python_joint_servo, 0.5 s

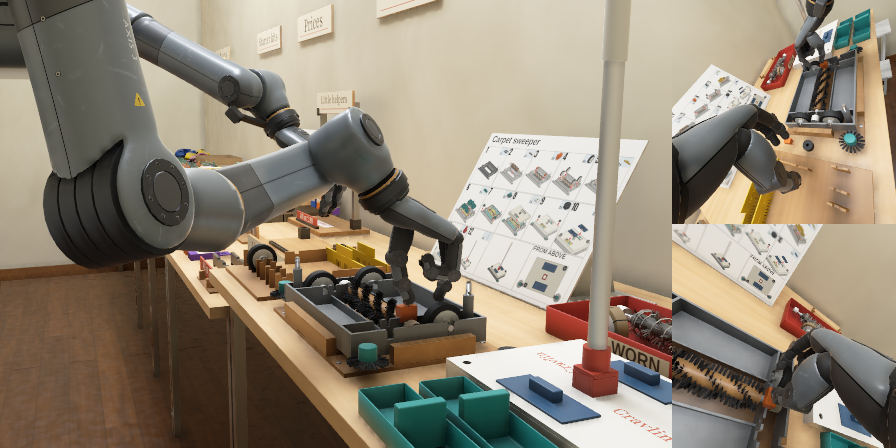R joints 4 16 -44 104 -16 -75 60, 494 -76 898, 0 0 -100, 99 -17 0, 14, tips 16 25 123, 25 68 125, 6 44 75, -13 40 66. L joints 13 89 -45 128 69 -28 0, 445 261 973, -1 0 -100, -68 73 1, 52, tips 16 -12 123, 27 -81 125, 6 -81 124, -13 -40 67. Torso joints 796. Base. Camera 84 -846 1130, 34 92 -16, 94 -35 0
right.servo_j([0.078, 0.286, -0.767, 1.807, -0.285, -1.307, 1.040])
right.gripper.move(0.014)
right.move_thumb(0.016, 0.025, 0.123)
right.move_index(0.025, 0.068, 0.125)
right.move_middle(0.006, 0.044, 0.075)
right.move_ring(-0.013, 0.040, 0.066)
left.servo_j([0.229, 1.560, -0.793, 2.236, 1.202, -0.495, -0.008])
left.gripper.move(0.052)
left.move_thumb(0.016, -0.012, 0.123)
left.move_index(0.027, -0.081, 0.125)
left.move_middle(0.006, -0.081, 0.124)
left.move_ring(-0.013, -0.040, 0.067)
torso.move(0.796)
base.move(0.000, 0.000, 0.000)

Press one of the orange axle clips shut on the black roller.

right.servo_j([0.073, 0.288, -0.778, 1.769, -0.304, -1.275, 1.061])
right.gripper.move(0.018)
right.move_thumb(0.018, 0.021, 0.125)
left.servo_j([0.240, 1.552, -0.795, 2.228, 1.214, -0.506, -0.016])
left.gripper.move(0.067)
left.move_thumb(0.017, 0.012, 0.122)
left.move_index(0.029, -0.105, 0.124)
left.move_middle(0.006, -0.044, 0.081)
torso.move(0.795)
